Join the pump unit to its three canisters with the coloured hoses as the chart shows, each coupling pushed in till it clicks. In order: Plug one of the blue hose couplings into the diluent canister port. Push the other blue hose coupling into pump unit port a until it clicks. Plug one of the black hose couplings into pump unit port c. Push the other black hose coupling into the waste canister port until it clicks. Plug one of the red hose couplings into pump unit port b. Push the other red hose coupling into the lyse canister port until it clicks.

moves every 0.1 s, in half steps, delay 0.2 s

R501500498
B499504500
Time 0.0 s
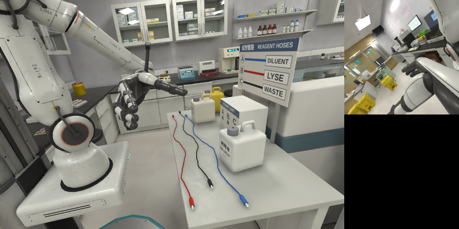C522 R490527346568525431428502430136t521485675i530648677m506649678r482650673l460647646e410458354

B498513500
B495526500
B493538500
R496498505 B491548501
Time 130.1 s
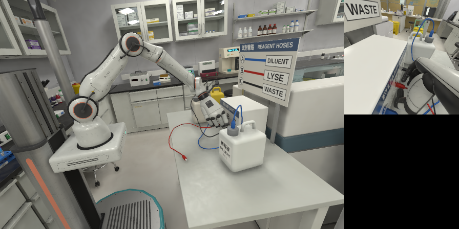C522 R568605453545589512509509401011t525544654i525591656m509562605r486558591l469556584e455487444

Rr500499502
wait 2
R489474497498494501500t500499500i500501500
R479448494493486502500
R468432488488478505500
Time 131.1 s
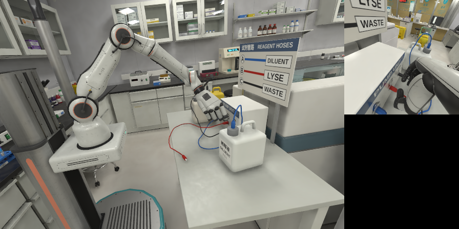C522 R560591450538592510528499404013t525543654i525592656m509562606r486557594l470556585e443476439

R463480478479470508500
R463486478479468508500
R463490478481468509500
R465496477481470509500
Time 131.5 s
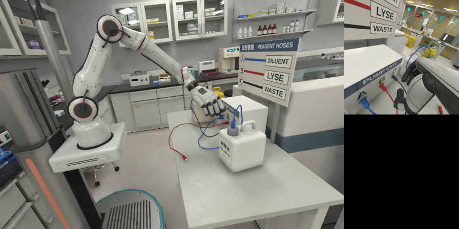C522 R550586445529596502553486416013t525543654i525592656m509562606r486557594l470556585e434469435

R465498477481470509500
R465500477481470509500
R468502476481470509500
R468506476481470509500
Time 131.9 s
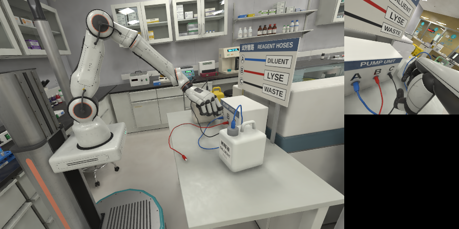C522 R543586440523597494572479434013t525543654i525592656m509562606r486557594l470556585e428466431

R468508474481470509500
R470508474481468509500
R473510473480468511500
R473512471483470509500
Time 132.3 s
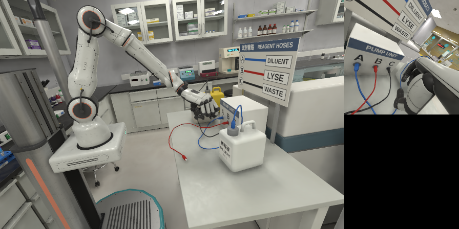C522 R536588434519597483587476457013t525543654i525592656m509562606r486557594l470556585e423463428

R473514471483470509500
R476516470483470509500
R478518468483468509500
R481520467483468509500
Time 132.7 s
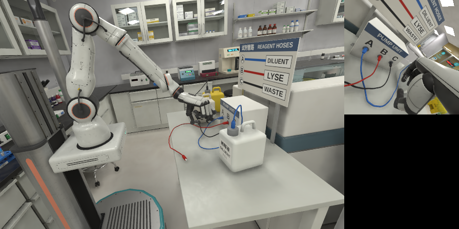C522 R531591428517595474595477479013t525543654i525592656m509562606r486557594l470556585e419462425

R481522465483470509500
R482528463484470512500
R484530462484468512500
R487536461484470510500
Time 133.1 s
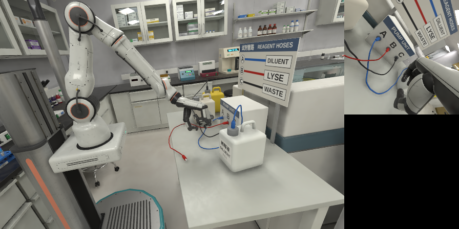C522 R527596419517592464599486509013t525543654i525592656m509562606r486557594l470556585e419462422

R485542460484470510500
R485542466487474509500
R483540474489480507500
R484534483493486504500
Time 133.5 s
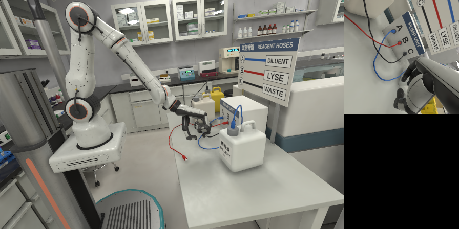C522 R525604412518589457595495530013t525543654i525592656m509562606r486557594l470556585e424463419

R486528492495492503500
R490516497498496501500
R496504499
hold
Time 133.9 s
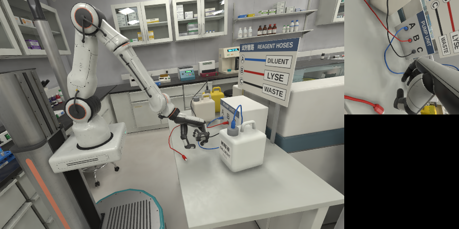C522 R522612408519587454592500539013t525543654i525592656m509562606r486557594l470556585e428465419

hold
B495500500
B483500500
B469500500
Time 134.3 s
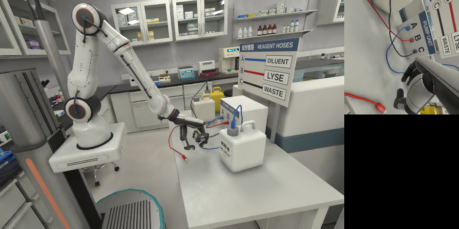C522 R521612408519587454592500539013t525543654i525592656m509562606r486557594l470556585e428465419

B460500499
B461500499
B471500500
hold
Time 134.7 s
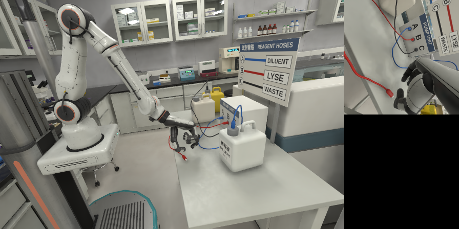C522 R506611405519587454592500539013t525543654i525592656m509562606r486557594l470556585e412465416

hold
hold
hold
hold
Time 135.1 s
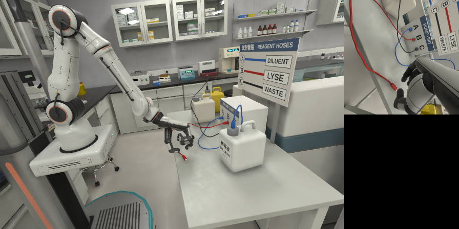C522 R504612405519587454592500539013t525543654i525592656m509562606r486557594l470556585e410465415

R498500499
R499504498
R501508498
R501510498
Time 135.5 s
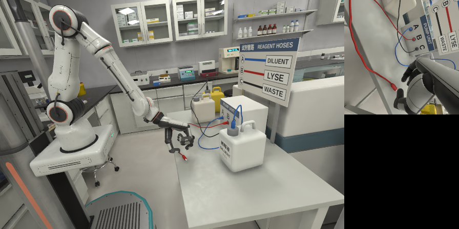C522 R503612405519587454592500539013t525543654i525592656m509562606r486557594l470556585e410465415

R499510498
R499510496
R499510496
R501510498
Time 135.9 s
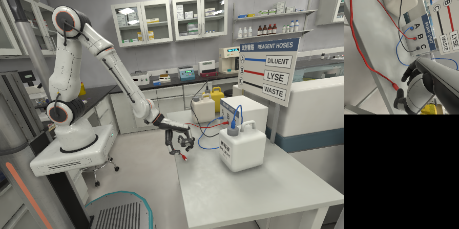C522 R504614405519587454592500539013t525543654i525592656m509562606r486557594l470556585e413466415

R501510498
R499510498
R499508498
R498508499
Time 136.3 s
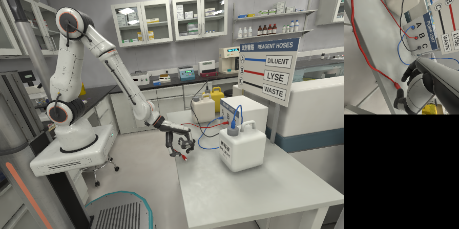C522 R504617404519587454592500539013t525543654i525592656m509562606r486557594l470556585e415467415

R500510500
R500510500
R498510499
R498508499
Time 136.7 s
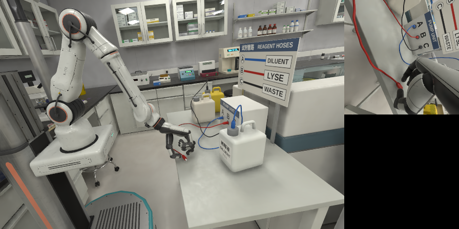C522 R504620404519587454592500539013t525543654i525592656m509562606r486557594l470556585e418468415

R498506499
R499506498
R498506499
R500506500
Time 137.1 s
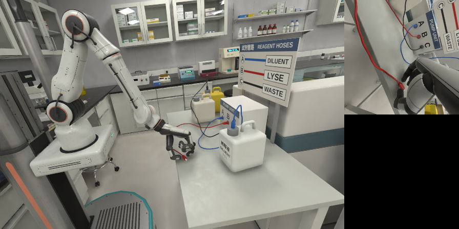C522 R504621404519587454592500539013t525543654i525591656m509562606r486557594l470556585e420469415

R498498499
hold
Rt500499501
hold
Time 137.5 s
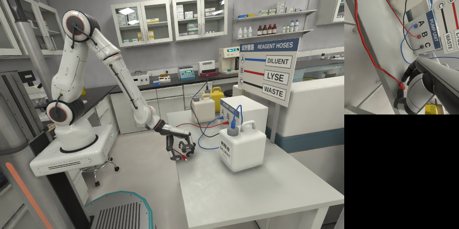C522 R504621404519587454592500539014t524542655i525591656m509562606r486557594l470556585e420470415

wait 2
R500500500
Rt500503500i500498501
Rt500505500i500496501
Rt500505500
Ri501495500
Rt500502500i501494500
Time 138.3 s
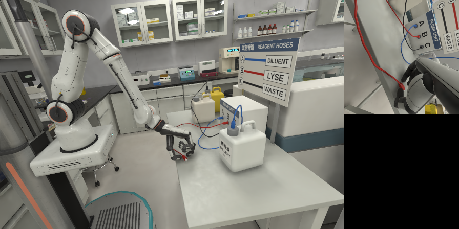C522 R504621404519587454592500539008t524546655i525589657m509562605r486557594l470556585e420470415

Rt500502500
Rt500503500i500495500
Rt500503500i500495500
Rt500504500i500495500
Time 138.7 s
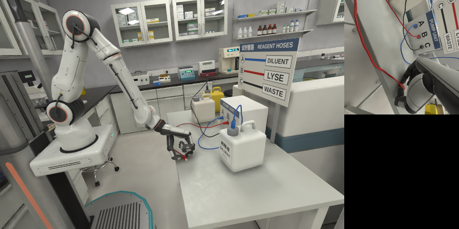C522 R504621404520587454592500539003t524548655i526583657m509562605r486557594l470556585e420470415

Rt500500499i500499499r500500499
Rt501502498i501497498m500500496r500501496l500500497
Rm500499495r500500496l501500496
Rt500504498r500500496
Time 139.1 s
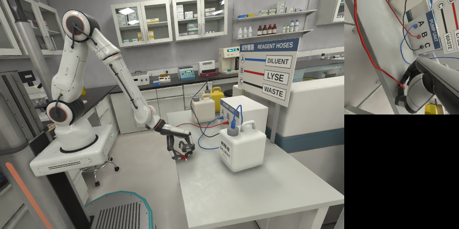C522 R504621404519587454592500539002t524549655i526582656m509562605r486557593l470556584e420470415

R498494499i500497499m500500495r500500496l501501496
R498486499m500500495r500500496
R498478499t500503499r500501496l501501497
R498480499t500502500i500498500m500501497r500501497l500501497
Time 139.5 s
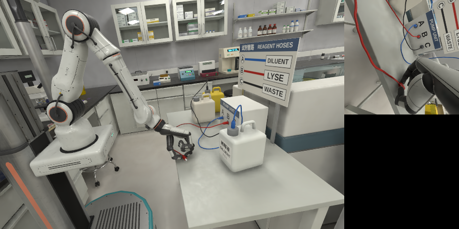C522 R504620404519587454592500539001t524549654i526581656m509561598r486557587l470557579e419469415

R500486500r500502498l500501498
Rm500501500
Rr500501501l500500501
hold
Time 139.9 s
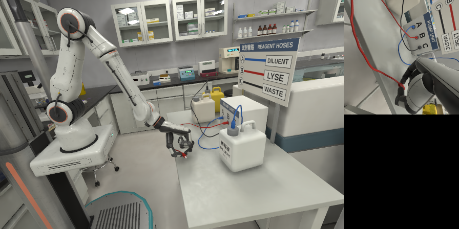C522 R504617404519587454592500539002t524549655i526582657m509562595r486559585l469558577e416467415

R498494499t501503498i501497498m500500501
R500474500505504497500t501505497i501495497m500500499r499501499l501500499
R505450506510510495500t501507497i501493497m500501497r499501497l501501497
R511430518515518492500i501493497m500500496r499501496
R518426532521524492500m500501496r500501496l500501497
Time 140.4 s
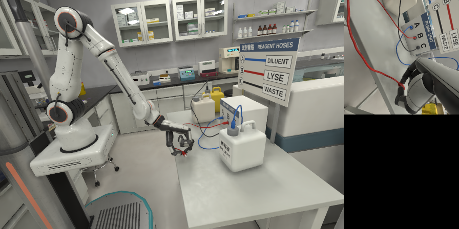C522 R505612405520588457593497536001t525550654i526581656m509562594r486559584l469558576e411465415

R523430542524526490500t501509496i502492495m500501497
R524444547524524490500t501510496i502490495r500502498l500500498
R522454552524524490500t501512495i502489494m500501499
R519462554524526488500t501513494i502488493m500500499
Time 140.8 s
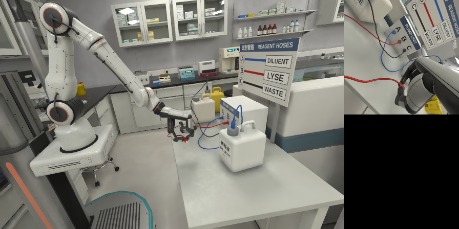C522 R509598414519593469598485516001t525550654i526581656m509564590r486560581l469559573e400461417

R517466555522526488500t502515493i503486492r500500499
R512470558522524488500
R510474559523524486500i503485492
R508476557523524486500l500501500
